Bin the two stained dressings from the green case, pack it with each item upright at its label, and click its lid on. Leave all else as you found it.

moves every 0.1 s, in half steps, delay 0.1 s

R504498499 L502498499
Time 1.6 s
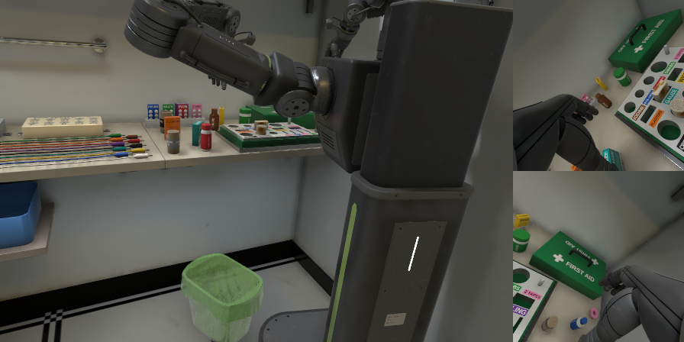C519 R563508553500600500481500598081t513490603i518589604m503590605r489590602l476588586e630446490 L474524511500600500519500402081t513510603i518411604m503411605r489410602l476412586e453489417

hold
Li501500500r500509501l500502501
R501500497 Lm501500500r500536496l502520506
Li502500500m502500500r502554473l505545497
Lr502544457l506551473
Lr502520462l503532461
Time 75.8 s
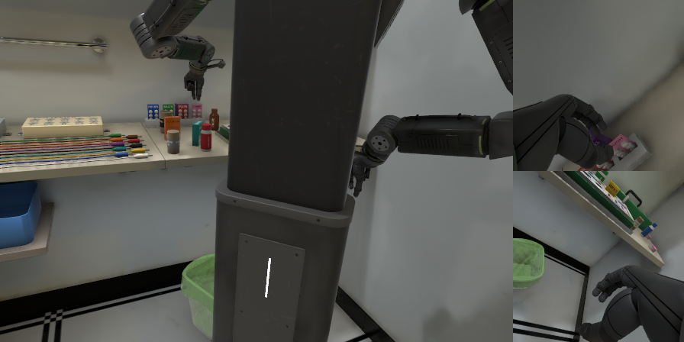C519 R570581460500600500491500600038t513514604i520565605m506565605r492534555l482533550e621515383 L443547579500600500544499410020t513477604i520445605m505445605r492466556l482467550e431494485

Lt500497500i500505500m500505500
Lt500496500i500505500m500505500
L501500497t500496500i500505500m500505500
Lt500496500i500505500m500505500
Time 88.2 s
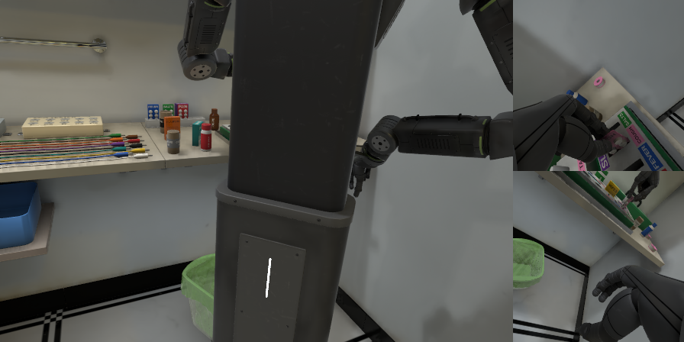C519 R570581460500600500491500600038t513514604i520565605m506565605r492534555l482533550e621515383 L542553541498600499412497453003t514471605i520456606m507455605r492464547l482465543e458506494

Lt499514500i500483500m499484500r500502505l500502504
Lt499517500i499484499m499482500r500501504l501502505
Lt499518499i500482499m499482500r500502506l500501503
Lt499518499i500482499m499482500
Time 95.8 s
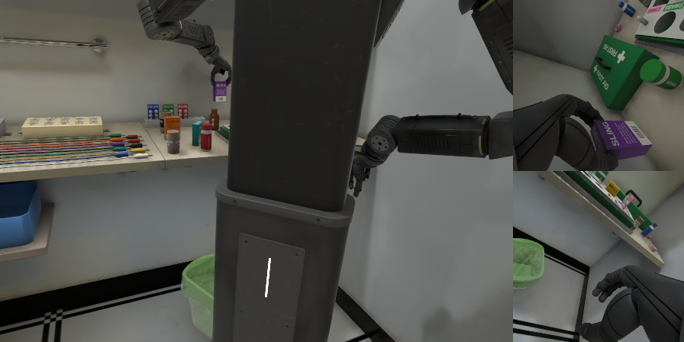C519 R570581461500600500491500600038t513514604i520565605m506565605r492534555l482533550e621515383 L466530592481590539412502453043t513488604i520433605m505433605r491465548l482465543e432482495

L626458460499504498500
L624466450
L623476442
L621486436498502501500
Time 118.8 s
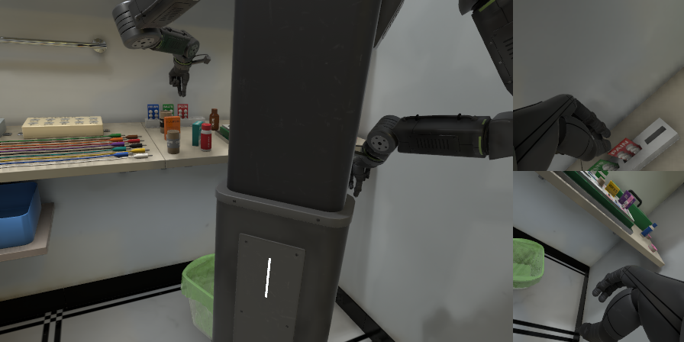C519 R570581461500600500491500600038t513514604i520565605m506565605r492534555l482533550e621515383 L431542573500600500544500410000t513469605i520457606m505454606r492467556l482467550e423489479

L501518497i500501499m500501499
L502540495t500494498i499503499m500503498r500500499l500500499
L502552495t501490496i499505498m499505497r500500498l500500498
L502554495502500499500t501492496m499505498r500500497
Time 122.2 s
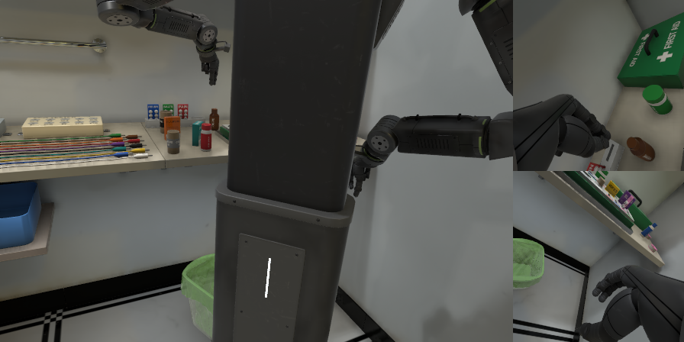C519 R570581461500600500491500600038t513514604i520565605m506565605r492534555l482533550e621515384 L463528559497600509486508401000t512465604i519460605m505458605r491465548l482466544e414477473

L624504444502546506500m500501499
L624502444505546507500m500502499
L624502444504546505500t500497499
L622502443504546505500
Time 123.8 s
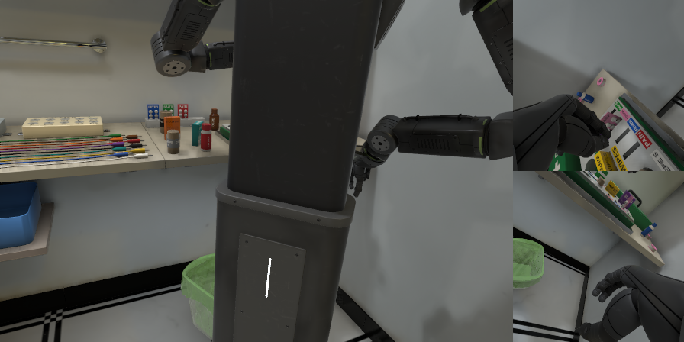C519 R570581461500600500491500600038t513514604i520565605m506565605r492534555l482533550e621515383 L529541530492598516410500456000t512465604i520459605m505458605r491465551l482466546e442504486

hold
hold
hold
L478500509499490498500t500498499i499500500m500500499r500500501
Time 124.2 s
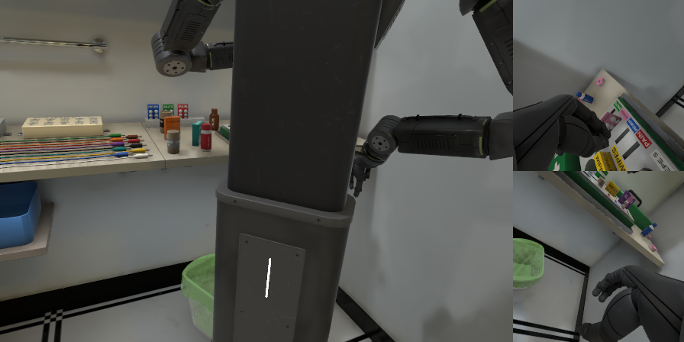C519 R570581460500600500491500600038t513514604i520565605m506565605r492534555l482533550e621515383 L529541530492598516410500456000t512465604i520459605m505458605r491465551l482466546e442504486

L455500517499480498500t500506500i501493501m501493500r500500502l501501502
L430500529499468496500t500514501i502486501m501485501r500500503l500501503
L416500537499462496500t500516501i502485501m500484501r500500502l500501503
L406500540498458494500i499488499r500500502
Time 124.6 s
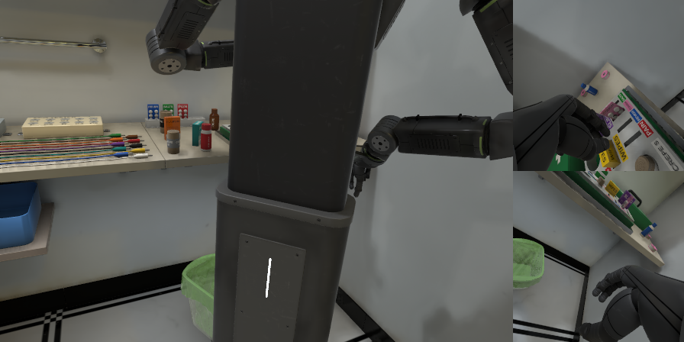C519 R570581461500600500491500600038t513514604i520565605m506565605r492534555l482533550e621515383 L522542533492599514415501447005t512470604i521453606m506451605r491465552l482467547e438503484

L405500543498456494500l500500502
L404500541499456496500t501502500
L405498543499456496500r500501501
L404498541499456496500
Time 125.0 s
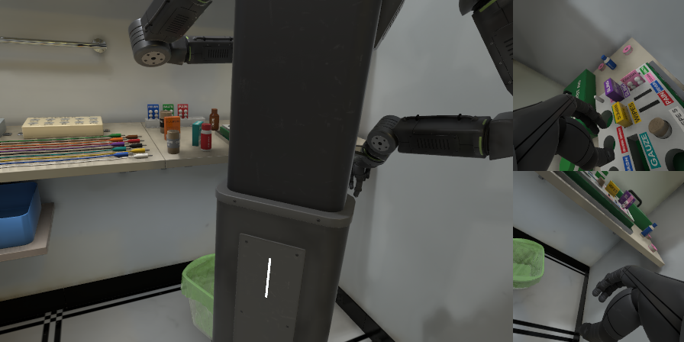C519 R570581460500600500491500600038t513514604i520565605m506565605r492534555l482533550e621515383 L505542540492599511432502427027t512481605i520441605m505441605r492465554l482467550e429498479

L404500541499456496500
L404500541499456496500e471470485
L404500541499456496500e474472488
L404500541499454496500e479474491
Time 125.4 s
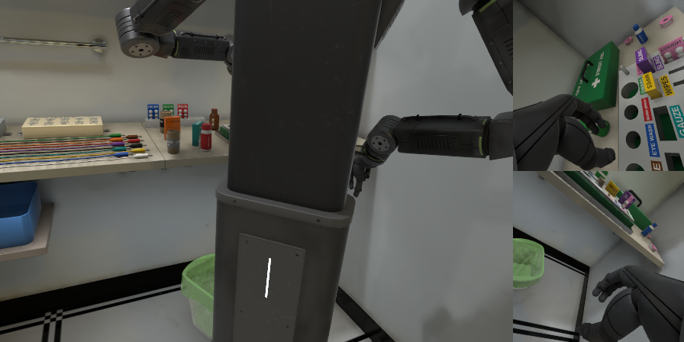C519 R570581460500600500491500600038t513514604i520565605m506565605r492534555l482533550e621515383 L488542548493599507454503411028t513481605i520441605m505440606r492466555l482467550e423493476

L404500541500454496500e484482491
L404498541500456496500
L404498541499456496500
L406498540499456496500
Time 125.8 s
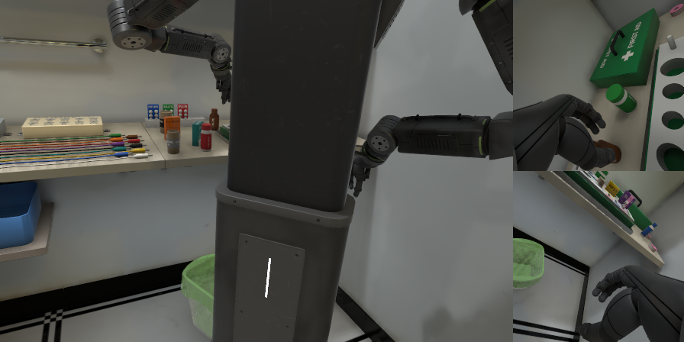C519 R570581461500600500491500600038t513514604i520565605m506565605r492534555l482533550e621515384 L471542556494600505481503402028t513481605i520441605m505440606r492466555l482467550e420489474

L406500540499456496500
L406500540499456496500
L406500540499456496500
L406498540499456496500
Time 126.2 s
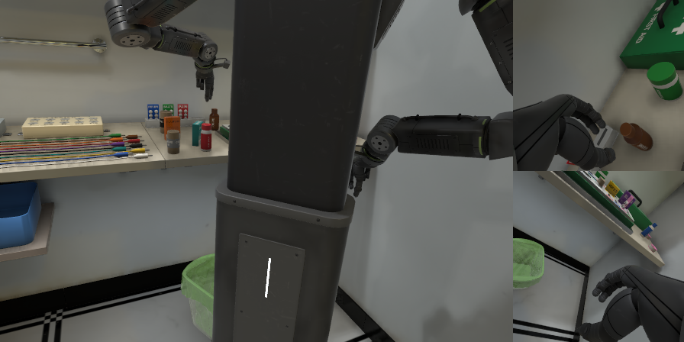C519 R570581461500600500491500600038t513514604i520565605m506565605r492534555l482533550e621515384 L454542563497600502508502400028t513481605i520441605m505440606r492466555l482467550e419488474

L406498540499456496500
L412498538499458496500
L424500531499464498500
L451500519500476500500
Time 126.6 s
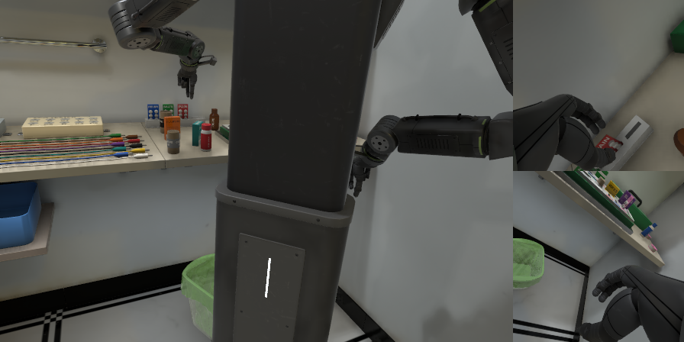C519 R570581461500600500491500600038t513514604i520565605m506565605r492534555l482533550e621515384 L437542570500600500534500406028t513481605i520441605m505440606r492466555l482467550e422489477

hold
hold
hold
hold
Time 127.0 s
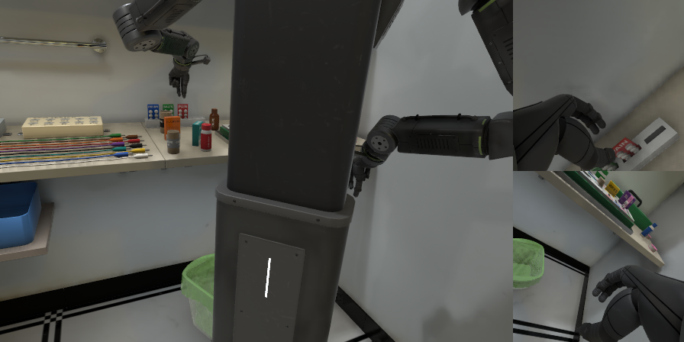C519 R570581461500600500491500600038t513514604i520565605m506565605r492534555l482533550e621515383 L431543573500600500544499410028t513481605i520441605m505440606r492466555l482467550e423490479

L502518499t500493500i500503501m500506500
L501536497
L501550497t500493499i500504500
L501550497t500494500i500506500m500506500
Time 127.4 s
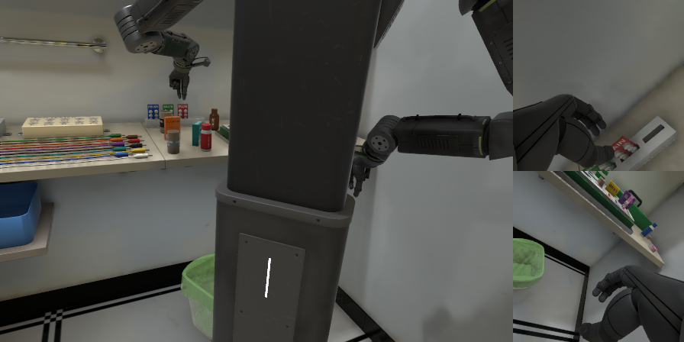C519 R570581460500600500491500600038t513514604i520565605m506565605r492534555l482533550e621515383 L431546573500600499544500410021t513477605i520443606m505445606r492466555l482467550e424491479

L501534497t500495500i500506500m500506500
L501514497t500496500i500505500m500506500
Lt500495500i500506500m500506500
Lt500495500i500506500m500506500
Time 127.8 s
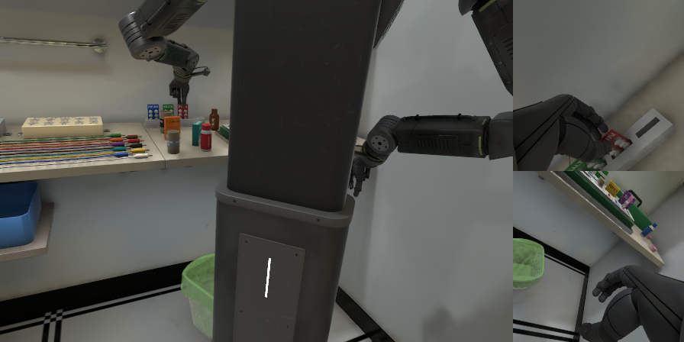C519 R570581461500600500491500600038t513514604i520565605m506565605r492534555l482533550e621515383 L431553573500600499544500410008t513471605i520449606m505451606r492466555l482467550e426495479

Lt500495500i500506500m500505500
Lt500497499m500502499
Lt500493497i499502498m500503497l500500499
Lt501489495i499504497m500505496r500500497l501500498
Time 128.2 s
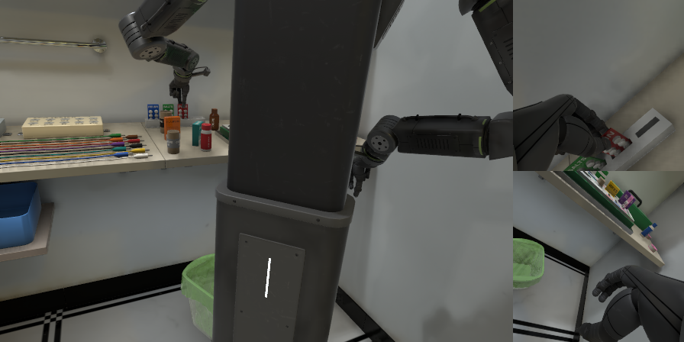C519 R570581460500600500491500600038t513514604i520565605m506565605r492534555l482533550e621515383 L431553573500600500544500410000t513468605i520455606m505456606r492466555l482467550e426495479

Lt501487495m500506497
Li499505498l501500498
Lt501489496m499506497r500500498l501500498
Lr500500498
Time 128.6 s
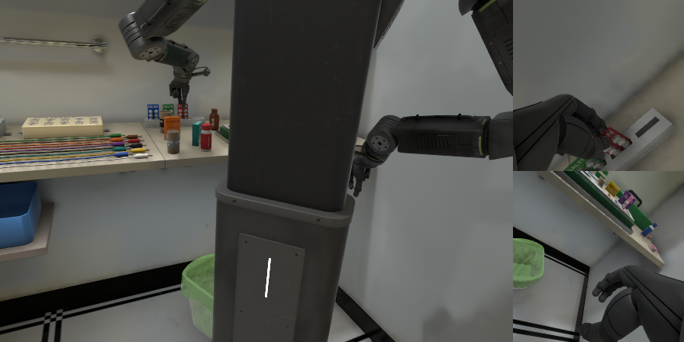C519 R570581461500600500491500600038t513514604i520565605m506565605r492534555l482533550e621515383 L431553573500600500544500410000t513466604i520455605m506455605r492466553l482467548e426495479

Lr500500498l500500498
L501494497
L501470497r500500498l500500498
L501440497502502499500
L504410494504512499500
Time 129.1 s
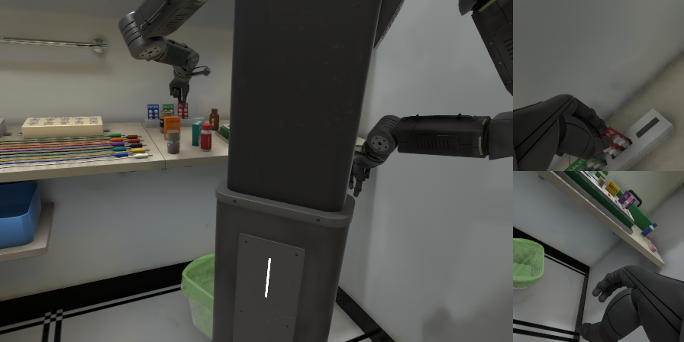C519 R570581461500600500491500600038t513514604i520565605m506565605r492534555l482533550e621515383 L431551573500600500544500410000t513466604i520455605m505456605r492466550l482467546e426494479

L512396491506524500500r500499498l500499499e454436486
L528402485507534502500e452430482
L548420475507540502500
L571446466505544502500
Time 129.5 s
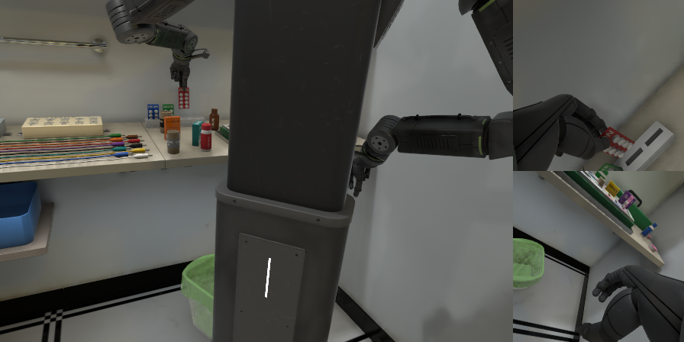C519 R570581461500600500491500600038t513514604i520565605m506565605r492534555l482533550e621515383 L433535572500600503533503406000t513466604i520455605m505456605r492466548l482466544e419484476

L591466457505546502500r500499499l500499499
L607482450504546505500
L616494445504546505500
L622500443502546506500
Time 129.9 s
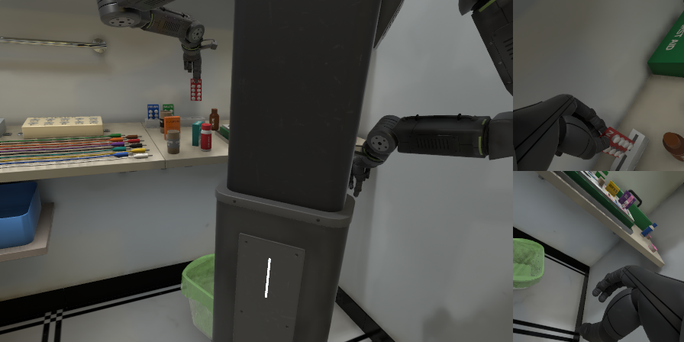C519 R570581461500600500491500600038t513514604i520565605m506565605r492534555l482533550e621515384 L447528566499600507507507400000t513466604i520455605m505456605r492465547l482465543e414477473

L622504443502546506500
L623504442502546506500
L623504442502546506500
L623502442502546506500
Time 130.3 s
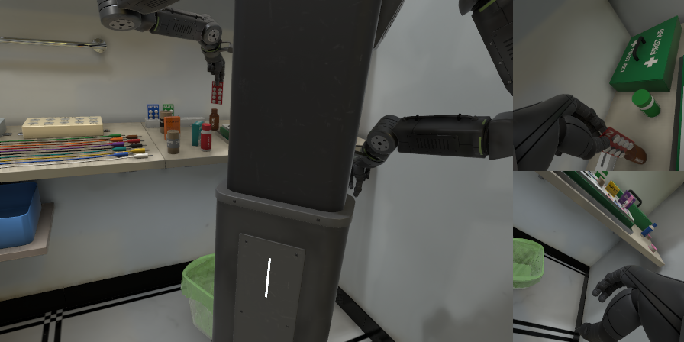C519 R570581461500600500491500600038t513514604i520565605m506565605r492534555l482533550e621515384 L468528557496600509479508403000t513466604i520455605m505456605r492465547l482465543e415480473

L624502444504546505500
L622502445504546505500
L622502445504546505500
L622502443504546505500
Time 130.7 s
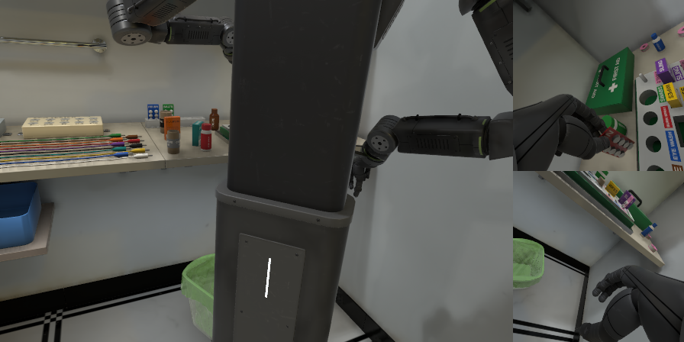C519 R570581461500600500491500600038t513514604i520565605m506565605r492534555l482533550e621515384 L489529547495599512453508412000t513466604i520455605m505456605r492465547l482465543e420488476

L622504443503544507500
L618506444503544507500
L613510448503544507500
L600522453500546506500
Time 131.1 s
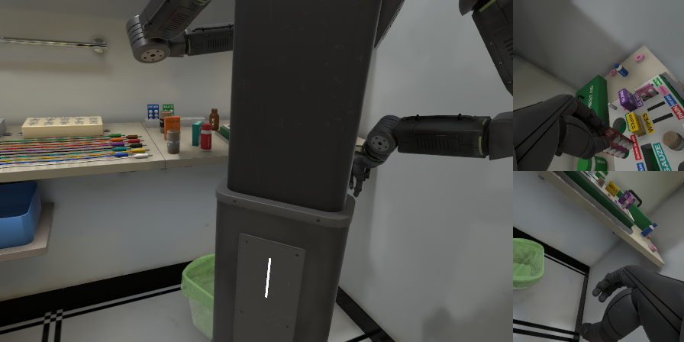C519 R570581461500600500491500600038t513514604i520565605m506565605r492534555l482533550e621515384 L511530538494599515431507428000t513466604i520455605m505456605r492465547l482465543e431498481

L584536461498544507500
L558550471497538508500
L534554483497530508500
L514542491
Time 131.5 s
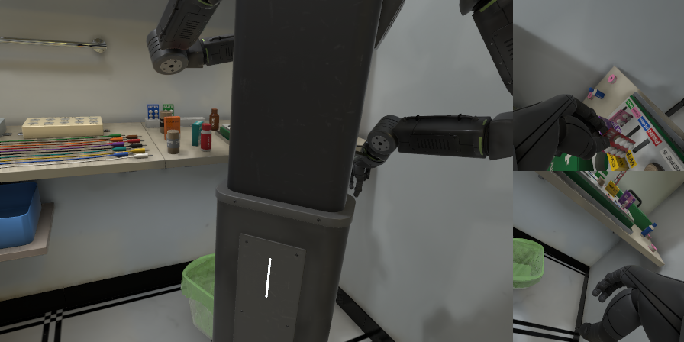C519 R570581460500600500491500600038t513514604i520565605m506565605r492534555l482533550e621515383 L527536531494598517414503449000t513466604i520455605m505456605r492465547l482465543e440503485

L503520497499508503500
hold
hold
hold
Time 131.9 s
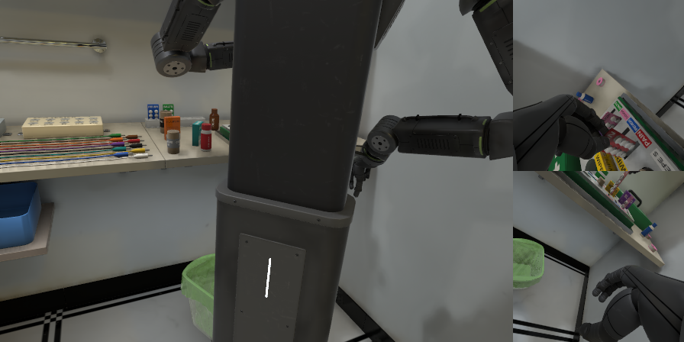C519 R570581460500600500491500600038t513514604i520565605m506565605r492534555l482533550e621515383 L528541530492598516410500456000t513466604i520455605m505456605r492465547l482465543e442504486

L502500499500502500500
L503502501499508503500
L503502501499512503500
hold
L500502500
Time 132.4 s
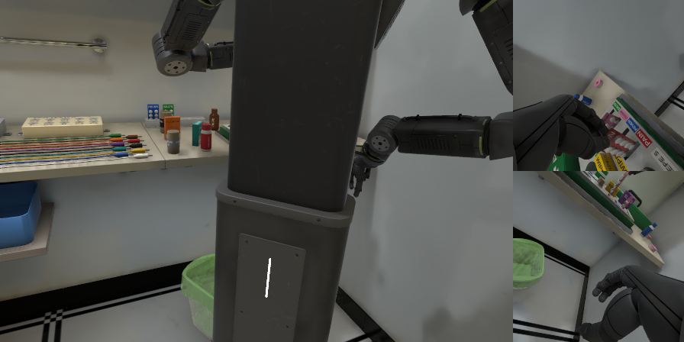C519 R570581460500600500491500600038t513514604i520565605m506565605r492534555l482533550e621515383 L529542531492598516408499461000t513466604i520455605m505456605r492465547l482465543e443504487

L499504498
L499506498
L499506498501500502500
L501506497
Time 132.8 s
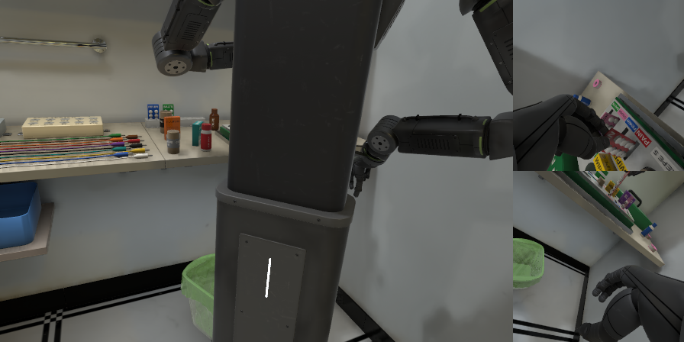C519 R570581460500600500491500600038t513514604i520565605m506565605r492534555l482533550e621515383 L529543531492598516408499461000t513466604i520455605m505456605r492465547l482465543e442504487

L502506495
L504504494
L502504495
L501504497499500498500
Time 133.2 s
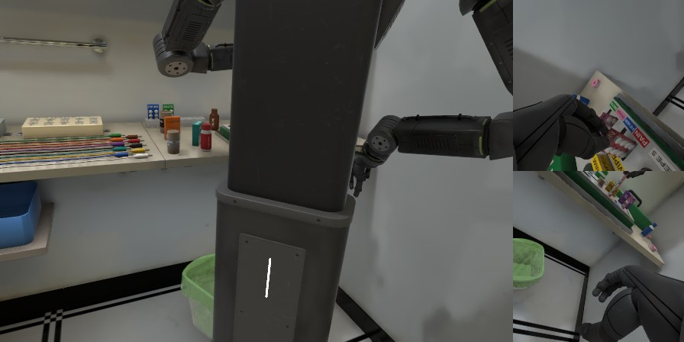C519 R570581460500600500491500600038t513514604i520565605m506565605r492534555l482533550e621515383 L529544530491598516408498461000t513466604i520455605m505456605r492465547l482465543e443504487

L498506501497500497500
L497506503492500497500
L496508506490500495500
L495506508489500494500
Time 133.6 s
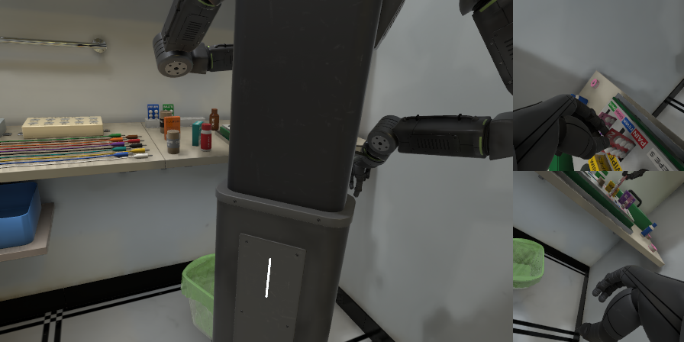C519 R570581460500600500491500600038t513514604i520565605m506565605r492534555l482533550e621515383 L529545531493599513408498462000t513466604i520455605m505456605r492465547l482465543e443505486

L495506508489500494500
L495506508489500494500
L495508508489500494500
L495508508490500495500
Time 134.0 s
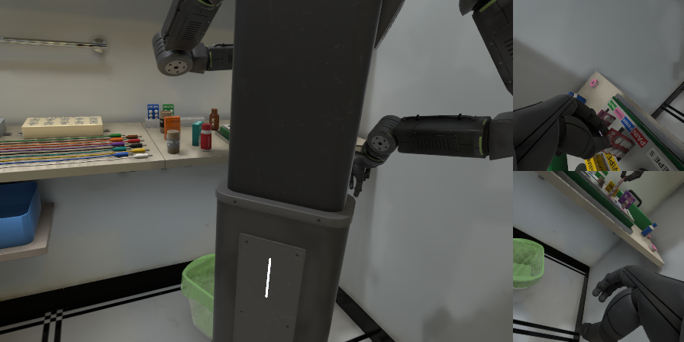C519 R570581460500600500491500600038t513514604i520565605m506565605r492534555l482533550e621515383 L528547532497600506408499462000t513466604i520455605m505456605r492465547l482465543e443504487

L496508506490500495500t500490496i500504499r499499500
L499510503
L498510501
L499512498
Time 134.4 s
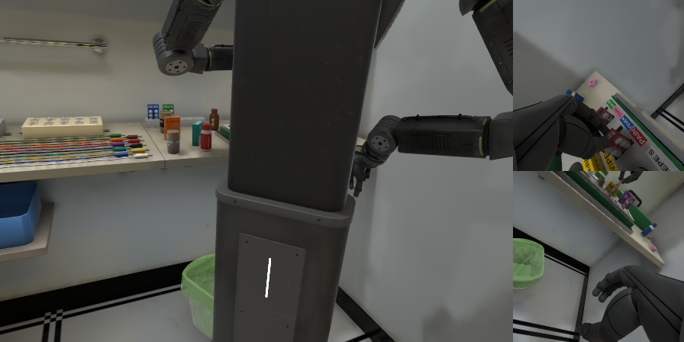C519 R570581461500600500491500600038t513514604i520565605m506565605r492534555l482533550e621515383 L528548533499600500408499462000t513466604i520455605m505456605r491464547l482465543e443504487

L499512498
L499512498
L499512498
L499510498
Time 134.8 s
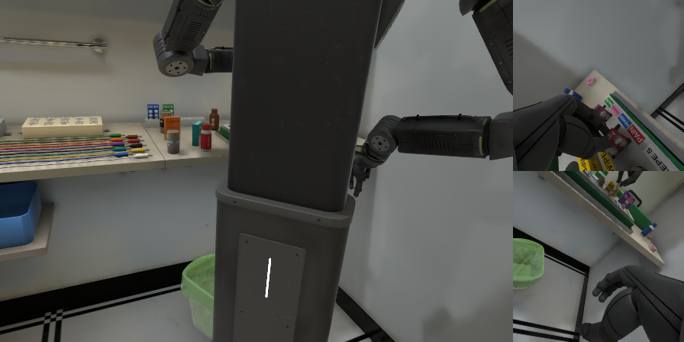C519 R570581460500600500491500600038t513514604i520565605m506565605r492534555l482533550e621515383 L528551534499600500408499462000t513466604i521455605m505456605r491464547l482465543e443504487

L499510498
L499508498
L499498498
hold
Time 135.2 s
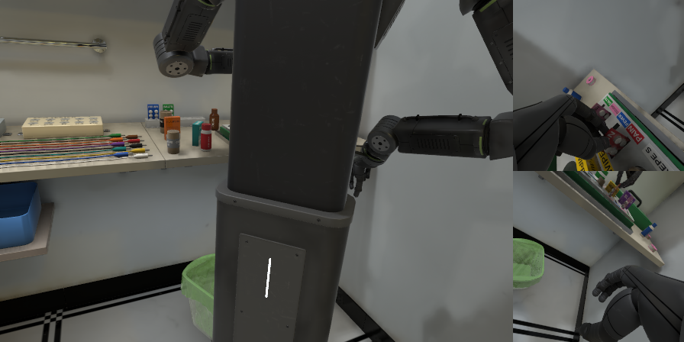C519 R570581460500600500491500600038t513514604i520565605m506565605r492534555l482533550e621515383 L528552534499600501408500462000t513466604i520455605m505456605r491464547l482465543e443505487

L499498498
hold
hold
hold
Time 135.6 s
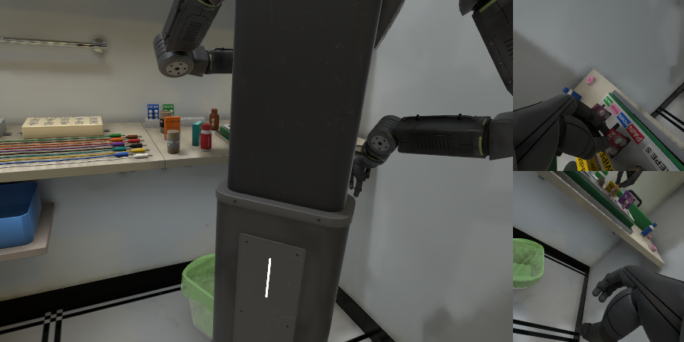C519 R570581461500600500491500600038t513514604i520565605m506565605r492534555l482533550e621515384 L528552534499600501408499462000t513466604i520455605m505456605r491464547l482465543e443505487

Lt501492498i499503499m500504498
L499496498t500497499i500501499m500501499
Lt500501500i500499500m500499500
Li500499500m500499500
Lt500502500i500498500m500498500
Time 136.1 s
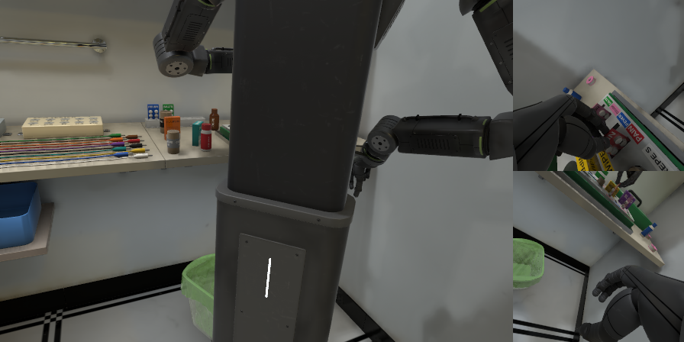C519 R570581460500600500491500600038t513514604i520565605m506565605r492534555l482533550e621515383 L528551533499600500408499462000t513467604i521454605m506455605r491464547l482465543e443504487

L501494497t500502500i500497500m500498500
L499476498501498497500t500506500i500494500m500493500r500501501l500500501
L497456499502494495500t500512500i500489500m500488500r500500503l500500502
L485450501506484489500i500490500m500489500r500501504l500501503
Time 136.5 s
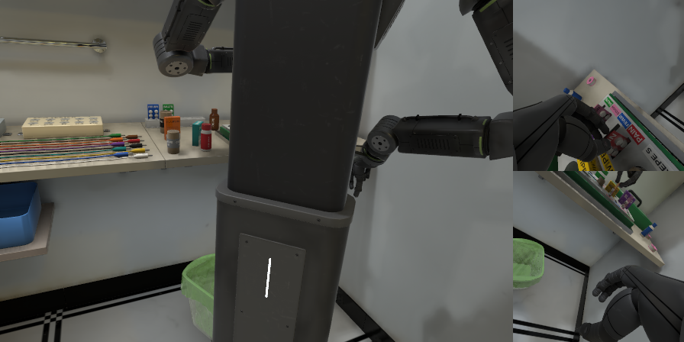C519 R570581460500600500491500600038t513514604i520565605m506565605r492534555l482533550e621515383 L528550533499600501408500461006t513470604i521451605m506452605r491464547l482465543e443504487

L473454502509474486500r501503504l501502505
L457470506508464486500r500502503
L445484508503458490500i499499500r500501503l500500502
L436494512500456494500t500501500l500500501
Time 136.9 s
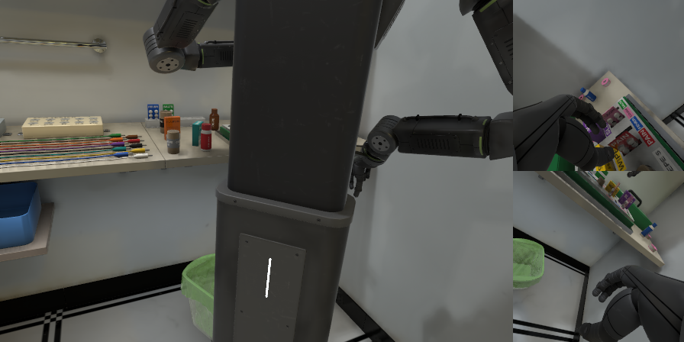C519 R570581460500600500491500600038t513514604i520565605m506565605r492534555l482533550e621515383 L524542534506600505414508449026t513480604i521441605m506441605r492467552l482467548e437502483

L432498513499456496500r500500502l500500501
L432500513497456497500
L434500512497456497500r500500501
L435500514497454499500l501500501
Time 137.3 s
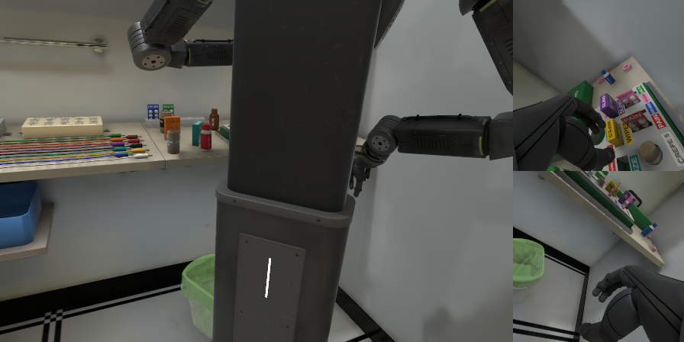C519 R570581460500600500491500600038t513514604i520565605m506565605r492534555l482533550e621515383 L512542537508599506431510428027t513481604i520441605m506441605r492467554l482467549e430500477

L433500515497454499500
L432500513497454499500
L432500513497456497500
L432500513497456497500
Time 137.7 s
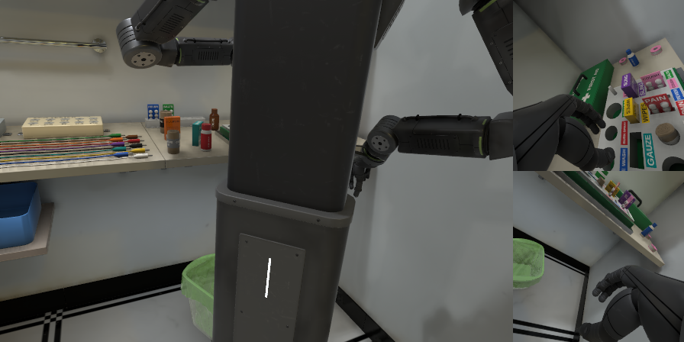C519 R570581461500600500491500600038t513514604i520565605m506565605r492534555l482533550e621515384 L500542540508599507454509411027t513481604i520441605m506441605r492467555l482467550e425499471

L432500513497456497500
L432500513496456500500
L434498512496456500500
L434498512497454499500
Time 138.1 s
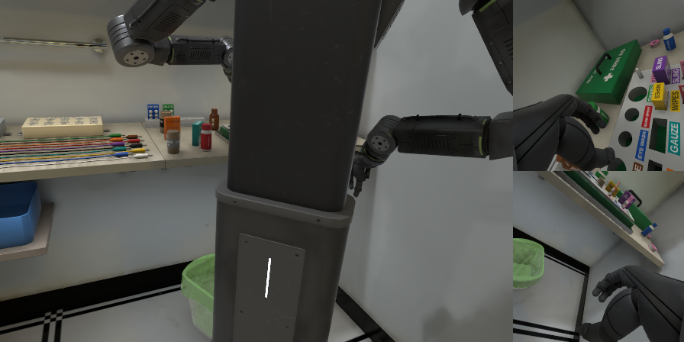C519 R570581461500600500491500600038t513514604i520565605m506565605r492534555l482533550e621515384 L488542542508599506480508402027t513481604i520441605m506441605r492467555l482467550e423498467

L432498513497454497500
L432500513497454497500
L430500514495456498500
L417500517496460500500e490490491
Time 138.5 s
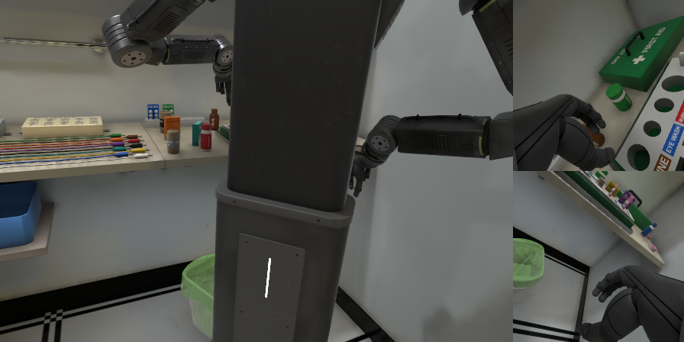C519 R570581460500600500491500600038t513514604i520565605m506565605r492534555l482533550e621515384 L476542545509599506508505400027t513481604i520441605m506441605r492467555l482467550e422499464

L401500521496464501500e480476493
L385500525497472503500
L378498528498482505500
L375498526496488506500
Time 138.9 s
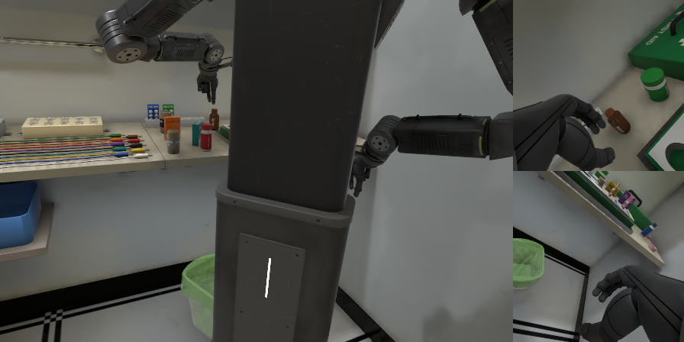C519 R570581461500600500491500600038t513514604i520565605m506565605r492534555l482533550e621515384 L459542549508600505531503405027t513481604i520441605m506441605r492467555l482467550e419496462

L375498526496490506500
L373498527496490506500
L373498527496490506500
L376498528496490506500e488466513
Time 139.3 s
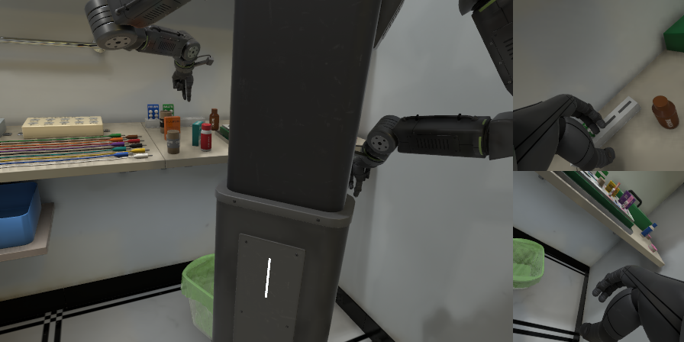C519 R570581460500600500491500600038t513514604i520565605m506565605r492534555l482533550e621515384 L437542553505600503537501407027t513481604i520441605m506441605r492467555l482467550e414489461

L378498528496492506500
L383498525498492507500
L397498522498492505500
L434498512500494504500
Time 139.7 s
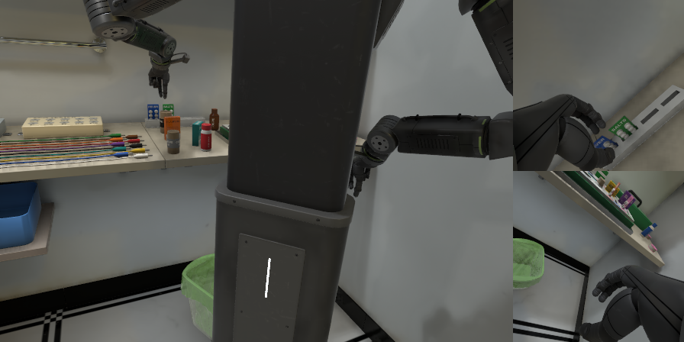C519 R570581461500600500491500600038t513514604i520565605m506565605r492534555l482533550e621515384 L414542559502600500542499409027t513481604i520441605m506441605r492467555l482467550e413483464

L470498505
hold
L501498497
hold
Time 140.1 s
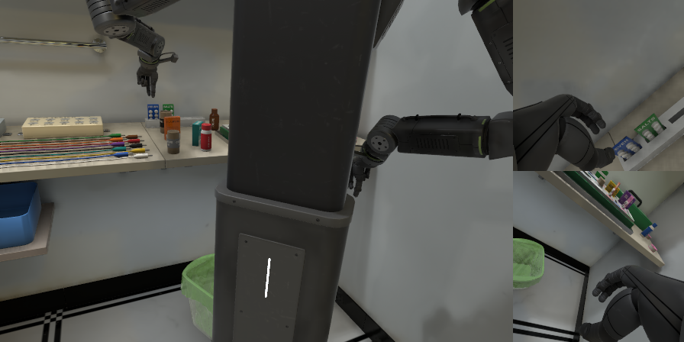C519 R570581461500600500491500600038t513514604i520565605m506565605r492534555l482533550e621515384 L405542560501600500544500410027t513481604i520441605m506441605r492467555l482467550e413482466

hold
hold
L504518499t500496500i500504500m500505500
L504538499
L504552499t500496500i500504500m500505500
